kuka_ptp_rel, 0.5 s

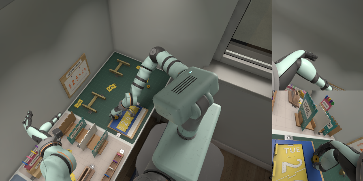R joints 71 51 -106 110 28 -42 92, 411 -113 32, -1 0 -100, 79 61 -1, 14, tips 5 26 103, 21 52 105, 5 55 105. L joints 61 97 -21 128 -120 51 -67, 451 202 587, 44 -85 -28, -89 -45 -1, 81, tips 13 10 103, 18 -89 104, 3 -89 105. Torso joints 320. Base. Camera 39 335 1196, 26 -49 -83, -88 -47 0

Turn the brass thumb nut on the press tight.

R: PTP_REL {A1 -9.67, A2 -8.15, A3 12.68, A4 1.47, A5 17.69, A6 -45.82, A7 38.98}
R: GRIP(0.3)
R: SET_thumb({thumb_x 2.6, thumb_y -1.0, thumb_z 1.1})
R: SET_index({index_x 0.2, index_y -0.1, index_z -0.3})
R: SET_middle({middle_x 0.0, middle_y -0.5, middle_z -0.3})
L: PTP_REL {A1 -0.05, A2 0.39, A3 0.30, A4 0.22, A5 0.27, A6 -0.06, A7 0.16}
